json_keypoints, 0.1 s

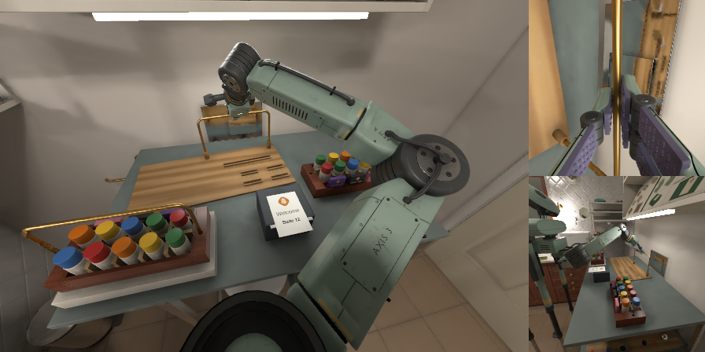R 823 11 166, 72 12 -68, 67 11 73, 7. Base. Head -8 43. Camera 238 -11 420, 72 -10 -68, -13 -99 0
{"arm": {"points": [736.4, -3.3, 248.1, 814.0, 9.6, 156.5, 832.0, 12.5, 176.0]}, "base": [0.0, 0.0, 0.000], "head": [-0.134, 0.752]}

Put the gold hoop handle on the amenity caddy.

{"arm": {"points": [729.4, -15.7, 267.7, 809.5, -2.3, 178.8, 822.9, -0.2, 193.4]}, "base": [0.0, -0.1, 0.000]}
